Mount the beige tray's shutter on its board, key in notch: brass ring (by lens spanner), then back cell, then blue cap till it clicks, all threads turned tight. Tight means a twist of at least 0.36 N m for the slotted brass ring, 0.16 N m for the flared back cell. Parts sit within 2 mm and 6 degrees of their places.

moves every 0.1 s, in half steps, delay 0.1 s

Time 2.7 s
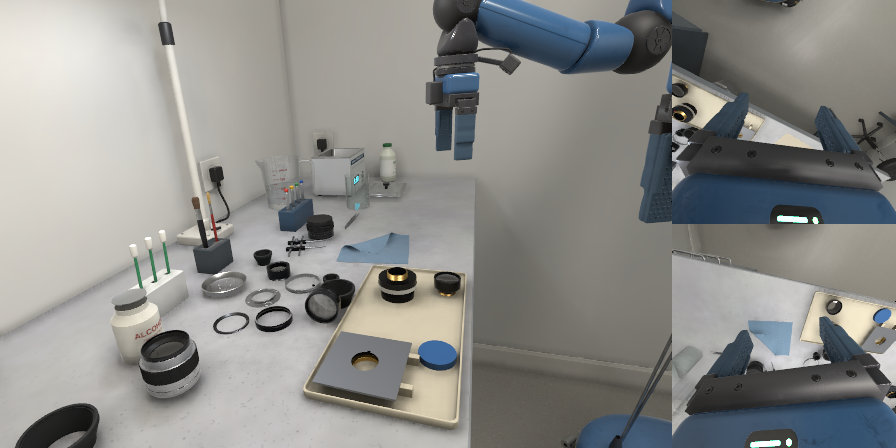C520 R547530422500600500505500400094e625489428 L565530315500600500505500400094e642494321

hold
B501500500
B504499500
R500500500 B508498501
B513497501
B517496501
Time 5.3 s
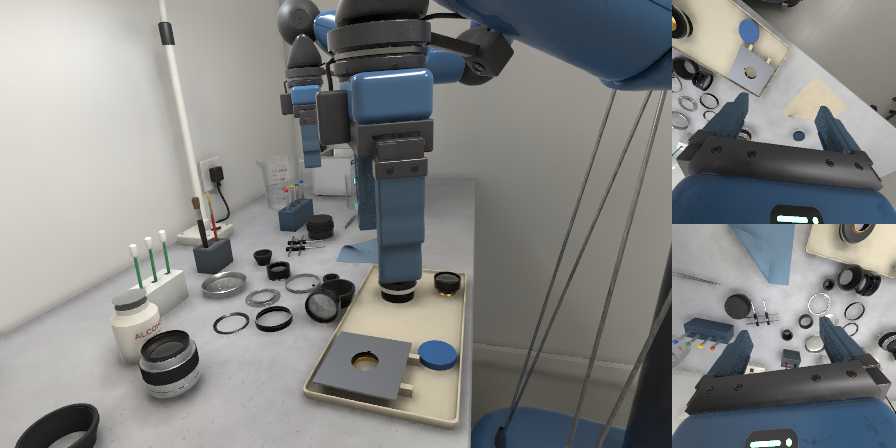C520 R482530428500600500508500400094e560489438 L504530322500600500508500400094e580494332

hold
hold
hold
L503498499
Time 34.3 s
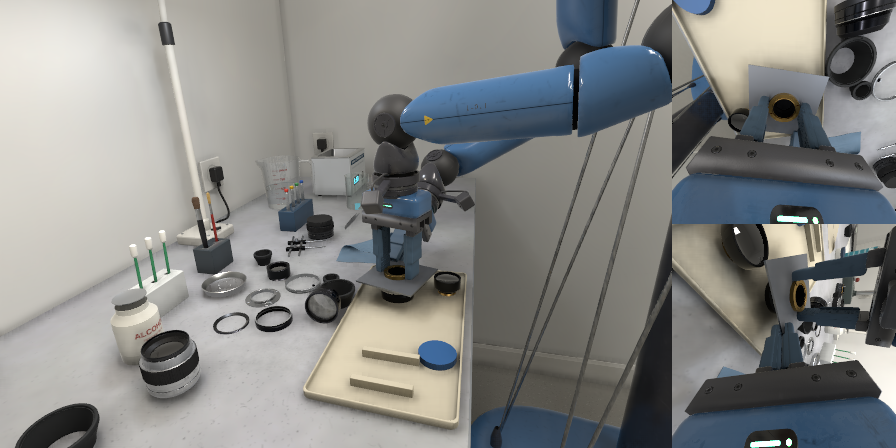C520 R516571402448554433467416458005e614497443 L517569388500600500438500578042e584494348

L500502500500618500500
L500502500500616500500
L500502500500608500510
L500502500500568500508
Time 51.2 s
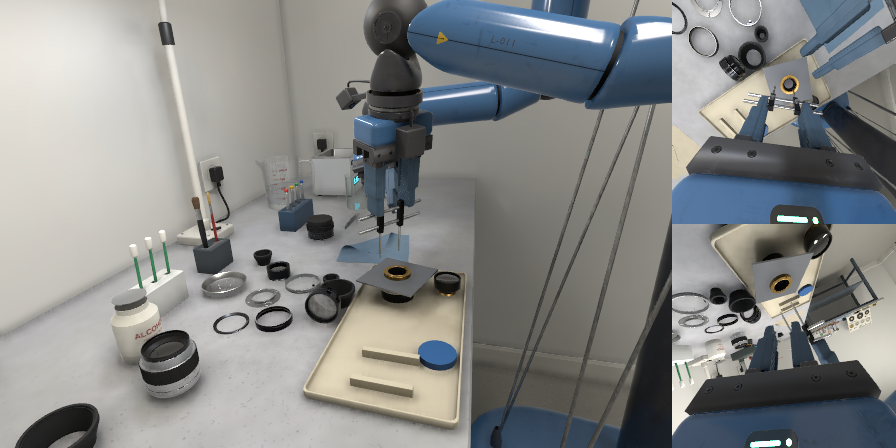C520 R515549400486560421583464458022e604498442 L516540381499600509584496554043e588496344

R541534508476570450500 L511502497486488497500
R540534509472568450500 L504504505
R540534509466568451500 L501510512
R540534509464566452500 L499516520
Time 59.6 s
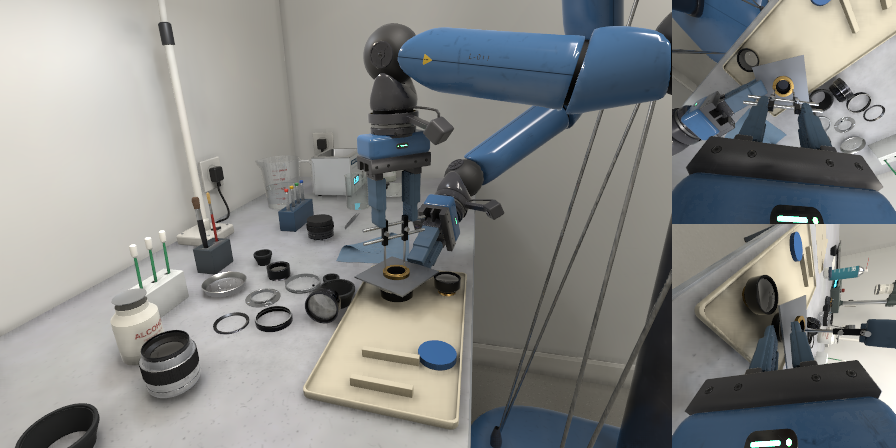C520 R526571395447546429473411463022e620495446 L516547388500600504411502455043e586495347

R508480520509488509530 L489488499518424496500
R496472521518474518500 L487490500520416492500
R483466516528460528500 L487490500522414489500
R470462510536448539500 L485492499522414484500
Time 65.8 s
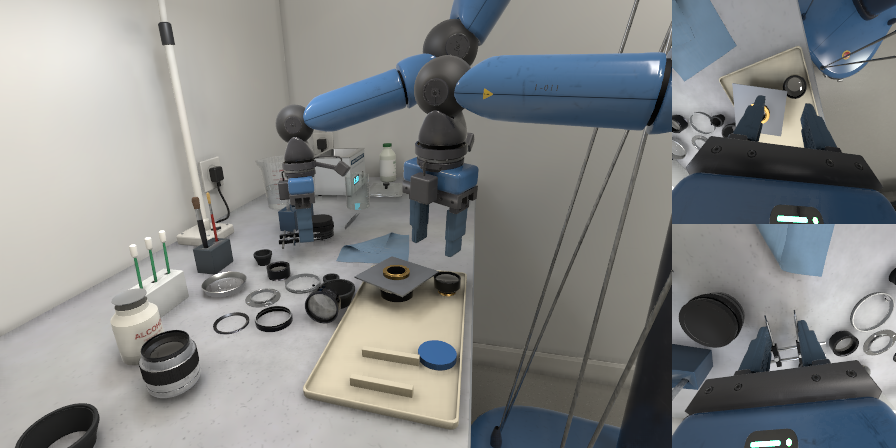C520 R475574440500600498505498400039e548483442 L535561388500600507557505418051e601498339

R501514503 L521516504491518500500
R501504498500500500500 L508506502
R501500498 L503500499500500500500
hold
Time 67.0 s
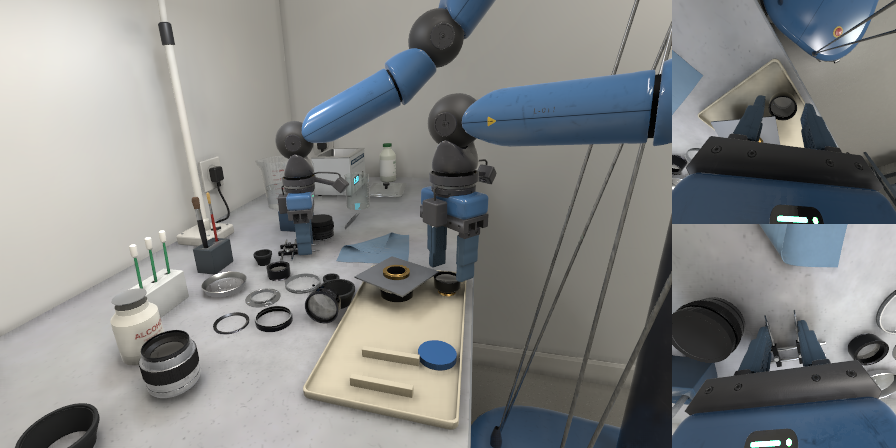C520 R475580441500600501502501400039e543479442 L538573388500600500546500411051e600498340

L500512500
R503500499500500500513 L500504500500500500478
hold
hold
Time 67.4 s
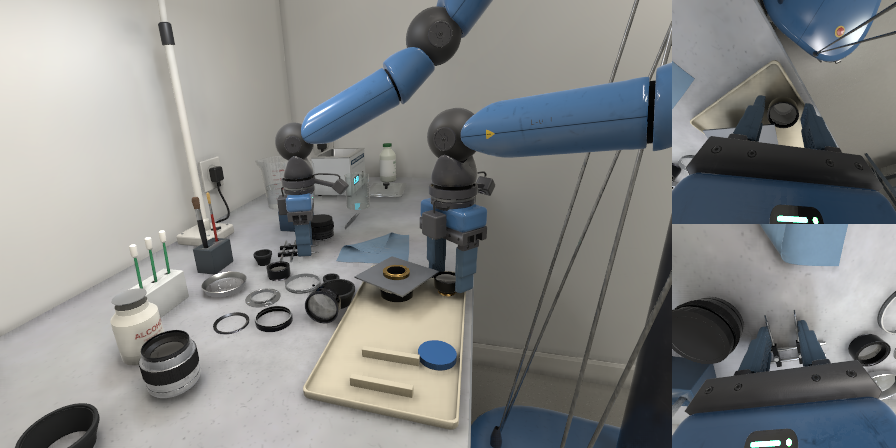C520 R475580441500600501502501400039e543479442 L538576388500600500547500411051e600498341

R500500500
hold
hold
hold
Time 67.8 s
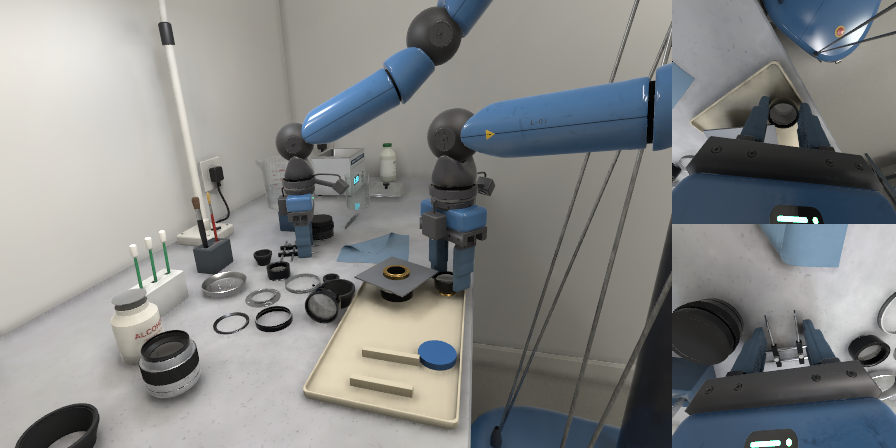C520 R475580441500600501502501400052e543479441 L538576388500600500547500411040e600498341

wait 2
R500490500 L504500502
R501478498499502502500 L504500505
R508468493495504504500 L508500511
R521464486491508509470 L511500514
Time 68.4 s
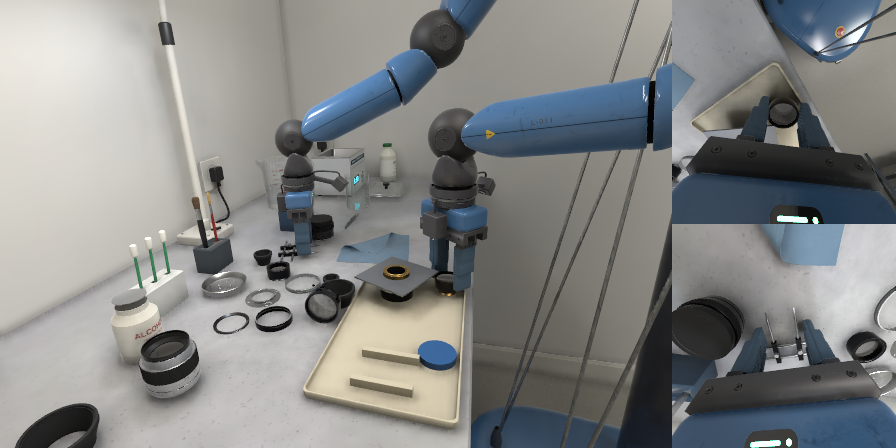C520 R475577440499600500501500400052e549484442 L539576389500600500547500411040e600498341

R539468473481518515500 L511498514
R555476459471526521500 L509496514
R572486447462532526500 L506490510
R584494437453538530500 L504480506
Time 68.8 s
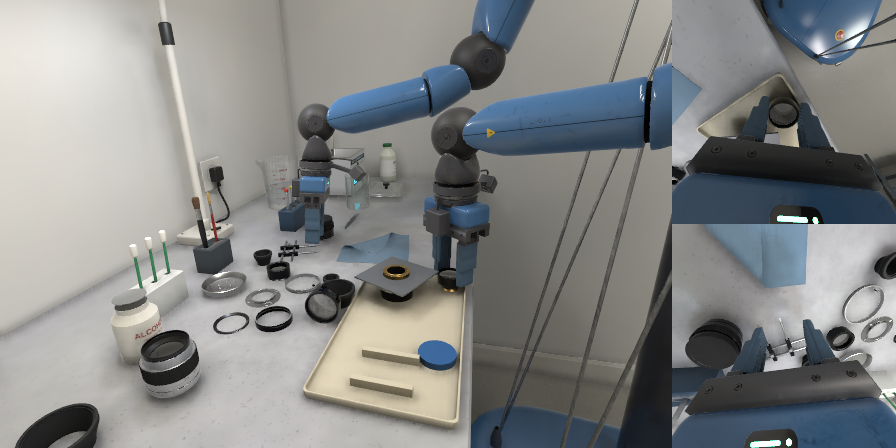C520 R484571433485598485487483402047e575495442 L541575392500600500546500411040e600498341

R589496431447538529500 L501466503500496500500
R589494431443538527500 L496454498500492500500
R589494431440536525500 L488450496500476500500
R590492434437532522500 L479452498500456500500
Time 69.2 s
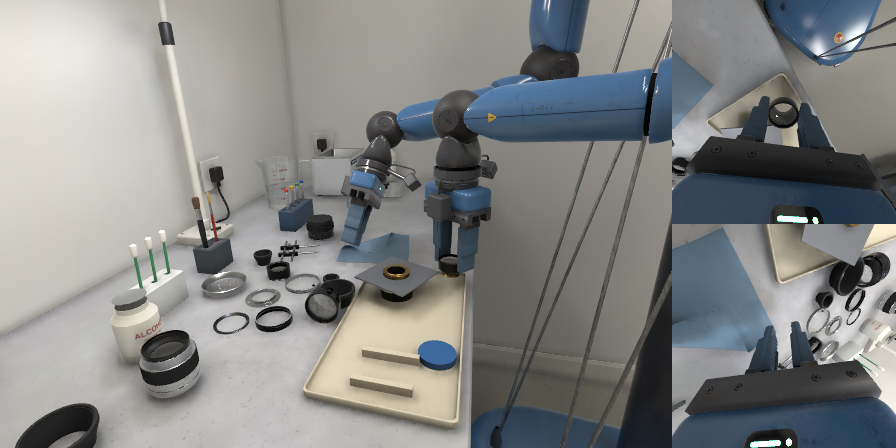C520 R504570418457579457469442424022e608497442 L541567392500600500551500414040e600498341

R581492443441526519500 L467462499498432499500
R568494454450522515500 L459474497498414499500
R550498469463516510500 L454480494500404500500
R532498481477510506500 L452484493500398500500
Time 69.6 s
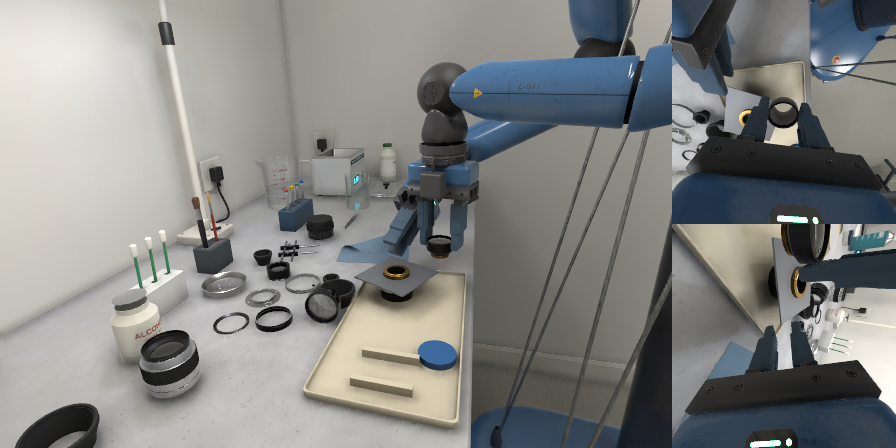C520 R521568407439552440467414460022e624494443 L533559392500600500589500455040e595497344

R516498490487504503500 L451484495500396500500
L453484496499398502500
L455488495499404502500
L460492495500412500500
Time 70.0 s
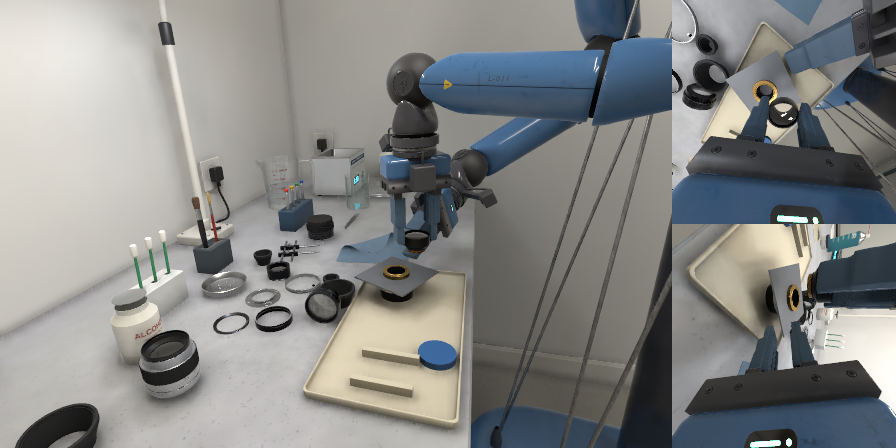C520 R524568405436545438468411468022e626494443 L522556390500600500595500531040e588495347

L471506496500430500500
L479520496499452502500
L489528499499476502500
L497530501500492500500
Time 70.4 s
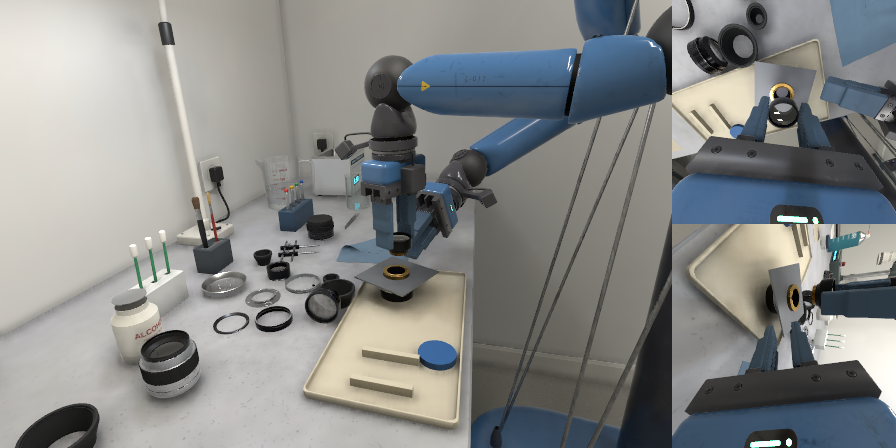C520 R524568405437545437468411468022e626494443 L516559390500600500571500571040e584494349

L500526500
L500516500
L500506500
hold
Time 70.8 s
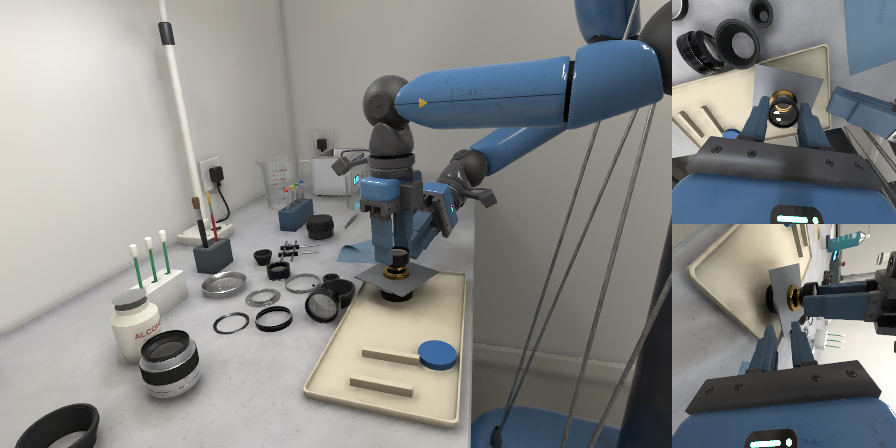C520 R524568405437545437468411468022e626494443 L516564390500600500569500572040e584494349

hold
R496504494 L500502500
R490510488 L502506501
R483512485 L502506501
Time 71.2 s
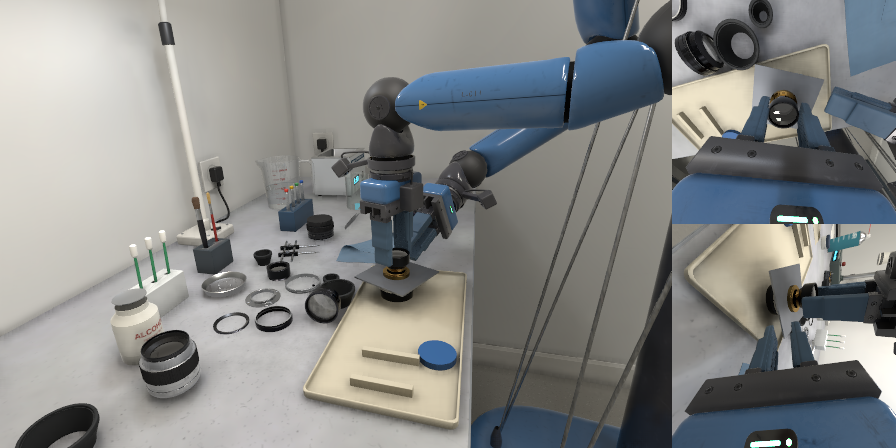C520 R523569404437545437468411468022e624494444 L516564390500600500569500572040e584494349

R480512483 L500506500
R485510486 L498506499
R491508491500500500478 L498506499
R496506495
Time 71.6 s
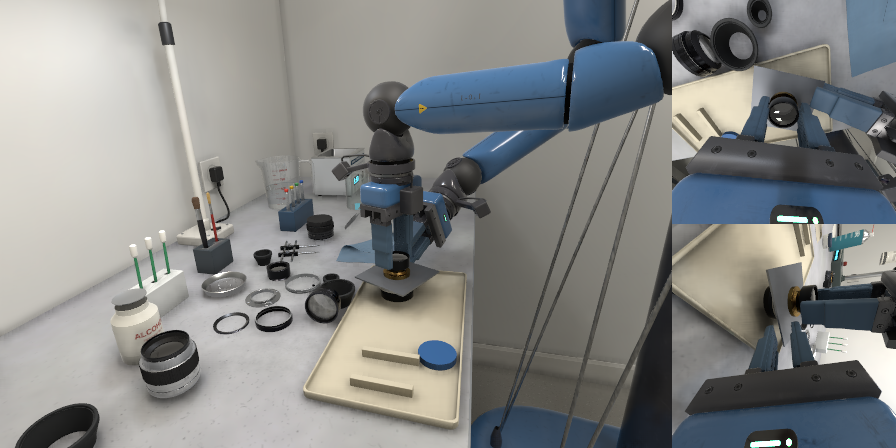C520 R519571400437545437468411468022e619495445 L516565390500600500569500572040e583494349

R496506498
hold
hold
hold
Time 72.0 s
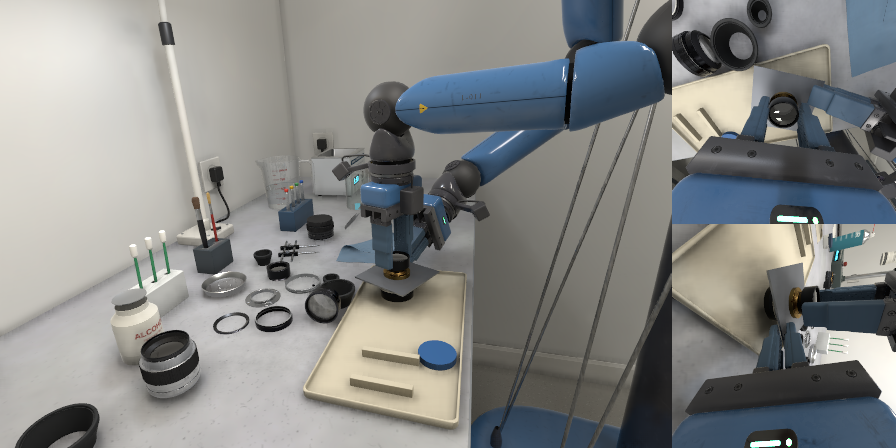C520 R519571400436545437468411468008e618496445 L516565390500600500569500572040e583494349

hold
hold
hold
L502504501500550500500
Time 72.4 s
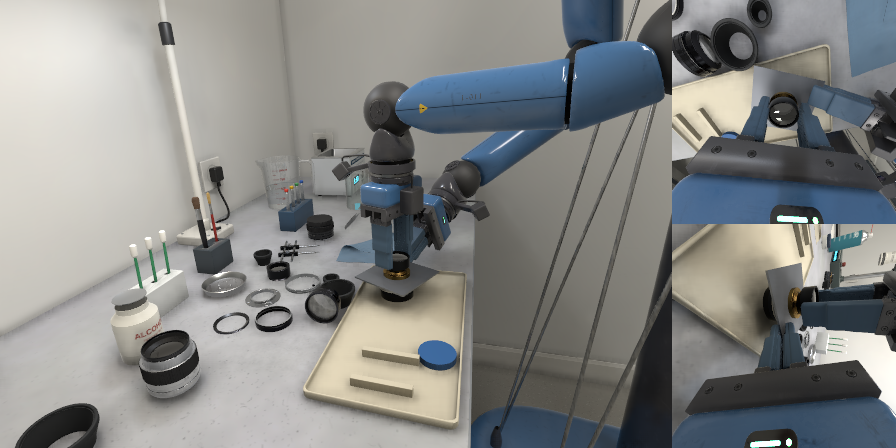C520 R519571400436544437469410469007e618496445 L516565390500600500569500572040e583494349

L505504503500598500500
L506504501500616500500
L506504501500618500500
L507504499500618500500
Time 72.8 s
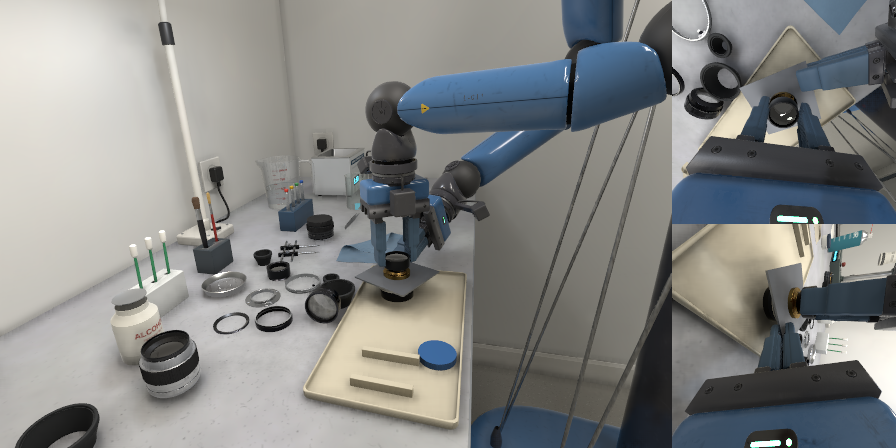C520 R519571400436544437469410469007e618496445 L517565390500600500600500499040e584494349

L505504498500618500500
L505504496500618500500
L505504496500618500500
L503504495500618500500
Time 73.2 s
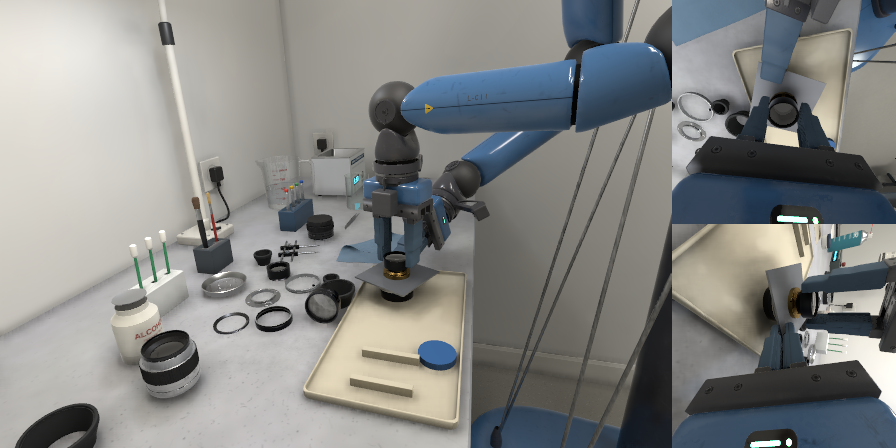C520 R519571400436544437469410469007e618496445 L518565389500600500562500421040e585494348

L503504495500618500500
L501504494500618500500
L500504496500618500500
L498504495500618500500
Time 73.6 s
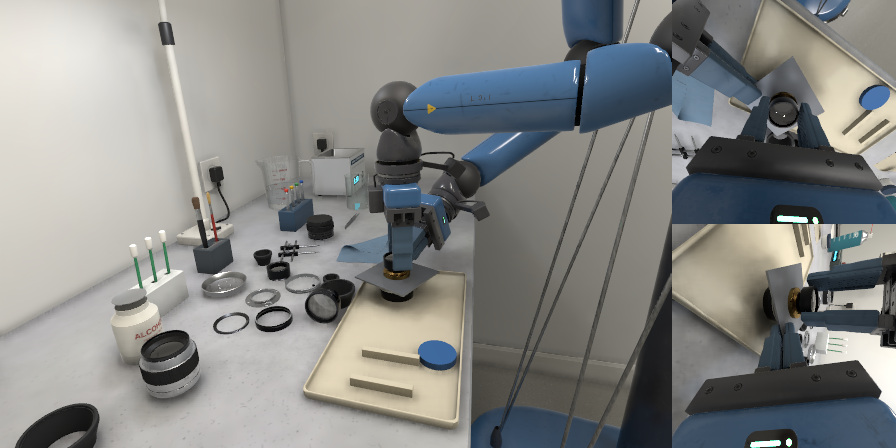C520 R519571400436544437469410469007e618496445 L518565388500600500477500403040e586495348

L497504496500618500500
L497504496500618500500
L496504498500618500500
L496504500500618500500
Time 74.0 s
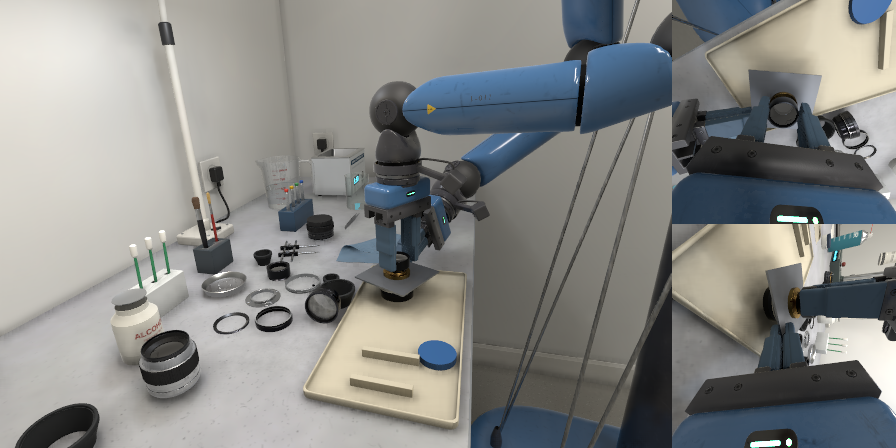C520 R519571400436544437469410469007e618496445 L518565387500600500410500457040e586495348

L496504500500620500500
L495504502500620500500
L496504503500618500500
L496504503500618500500
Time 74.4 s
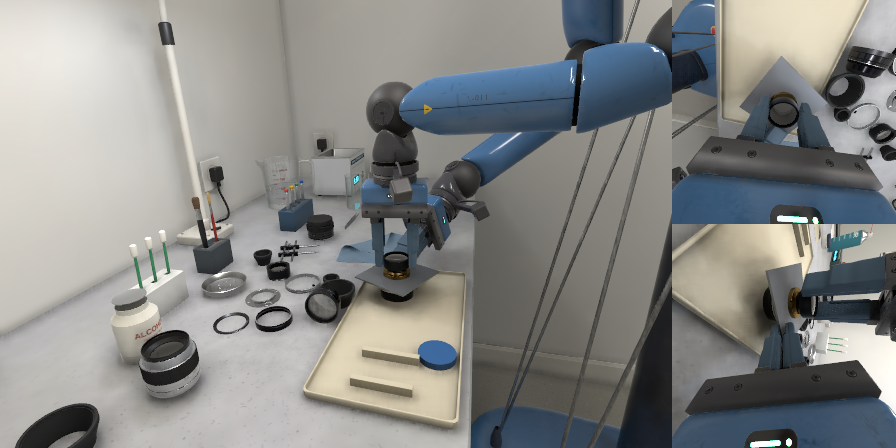C520 R519571400436544437469410469007e618496445 L516565387500600500410500544040e585494348

L498504504500618500500
L497504505500618500500
L499504506500618500500
L502504505500618500500
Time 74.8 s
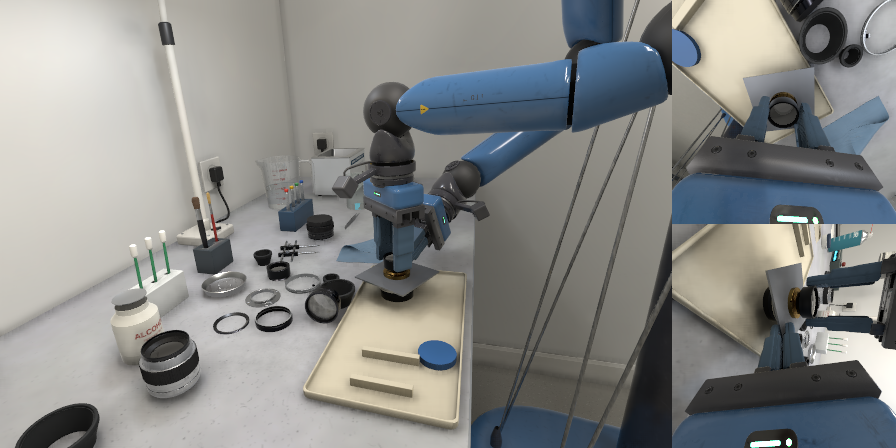C520 R519571400436544437469410469007e618496445 L516565388500600500478500598040e584494349

L502504505500610500510
L503504504500570500508
L502504501
hold
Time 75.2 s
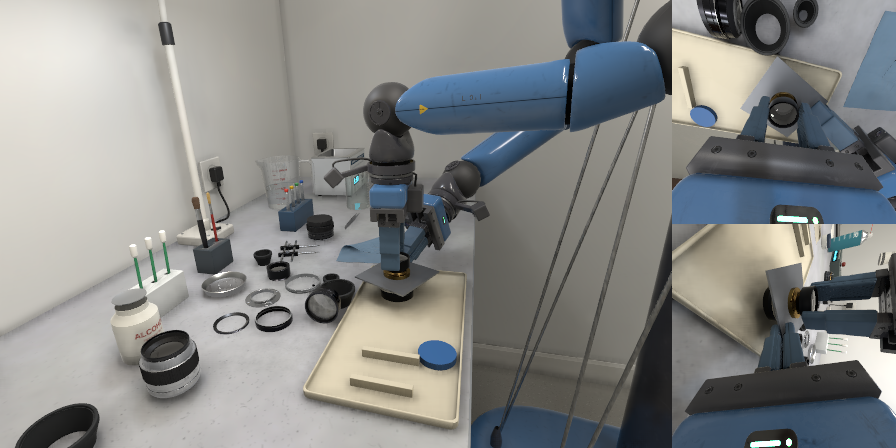C520 R519571400436544437469410469007e618496445 L516565389500600500530500595040e584494349

hold
hold
hold
hold
L505498498500452500500
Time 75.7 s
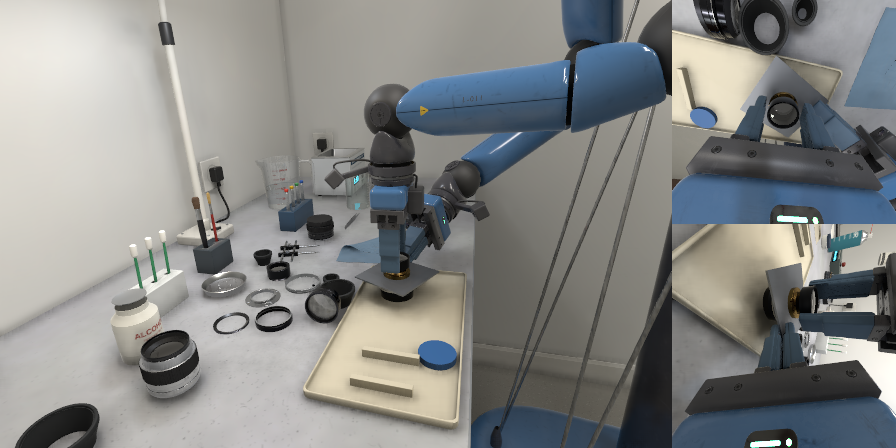C520 R519571400436544437469410469007e618496445 L516566389500600500530500595048e584494349

L508498497500402500500
L505500498500384500500
L503500499500384500500
L500500500500384500500
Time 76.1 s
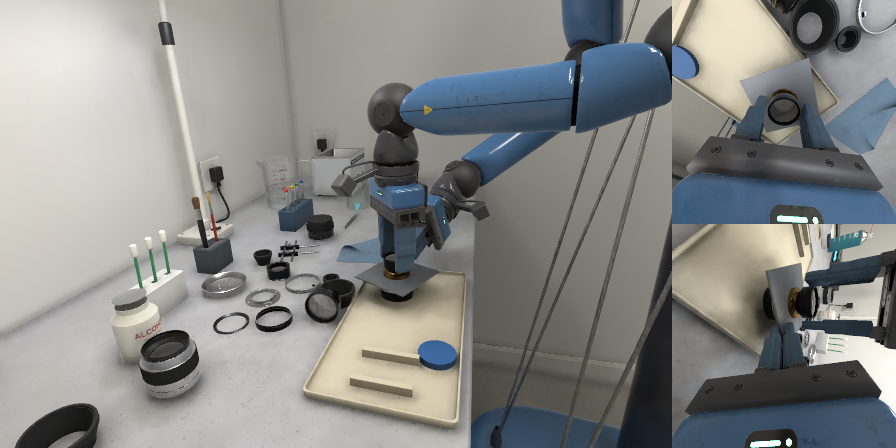C520 R519571400436544437469410469007e618496445 L517566389500600500451500587048e585494348

L500500500500382500500
L500500500500382500500
L500500500500384500500
L500500500500384500500
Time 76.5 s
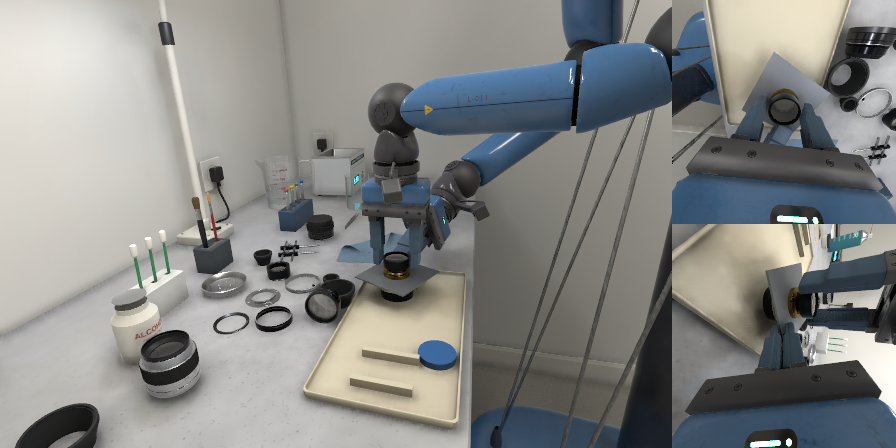C520 R519571400436544437469410469007e618496445 L517566389500600500401500516048e585494348

L500500500500384500500
L500500500500384500500
L498500499500384500500
L498500499500384500500
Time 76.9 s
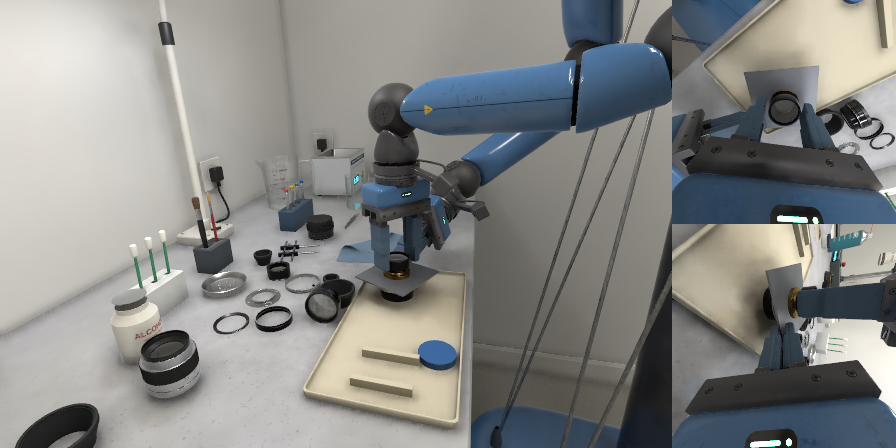C520 R519571400436544437469410469007e618496445 L517566389500600499426499433048e585494348

L500500500500384500500
L500500500502384501500
L500500500502382501500
L500500500500382500500
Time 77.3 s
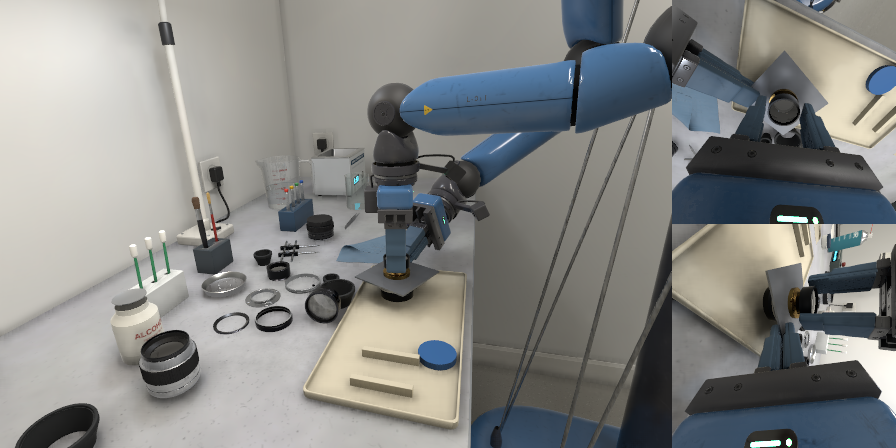C520 R519571400436544437469410469007e618496445 L517566389500600500506500400048e585494348

L500498500500384500500
L500498500500384500500
L500500500501384498500
L499500502500384500500
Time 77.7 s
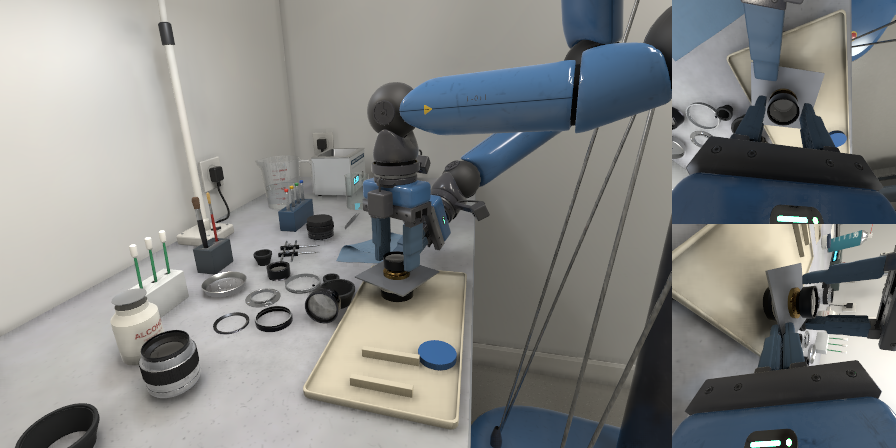C520 R519571400436544437469410469007e618496445 L517566389500600500582500442048e585494348

L500500500500384500500
L500500500500384500500
L500500500500382500500
L500500500500382500500
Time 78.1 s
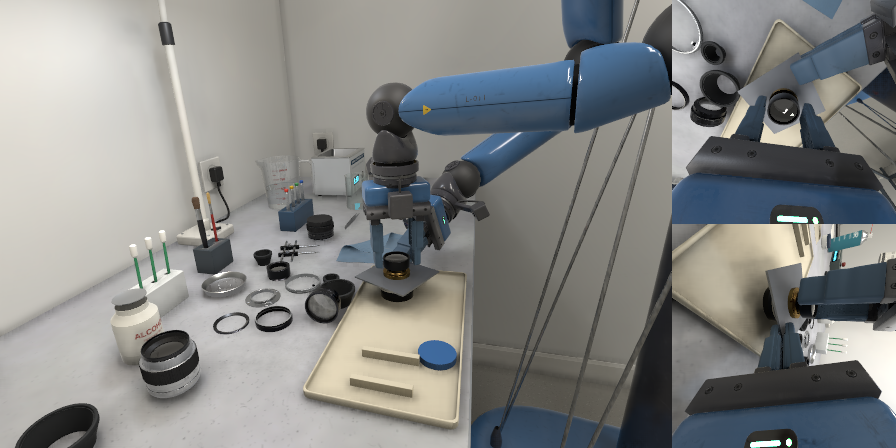C520 R519571400436544437469410469007e618496445 L517566389501600500596499528048e585494348

L500500500500392500481
L500500500500434500500
L500500500499478502500
hold
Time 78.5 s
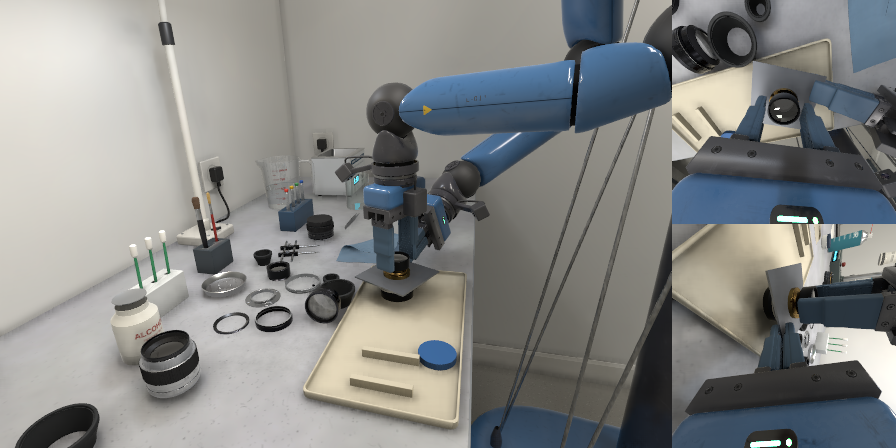C520 R519571400436544437469410469007e618496445 L517566389500600500569500572047e585494348

hold
hold
L500500500500508500490
L500502500500550500490
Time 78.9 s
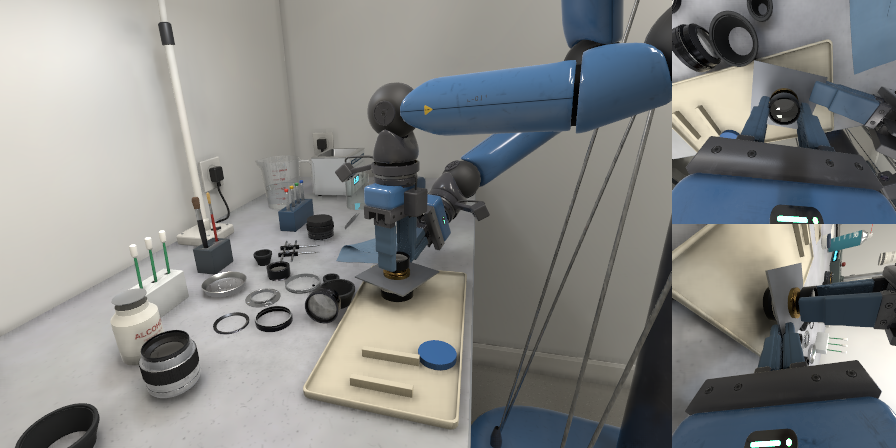C520 R519571400436544437469410469007e619496445 L517566389500600500571500571040e585494348

L500504500500594500500
L500504500500614500500
L500504500500618500500
L500504500500618500500
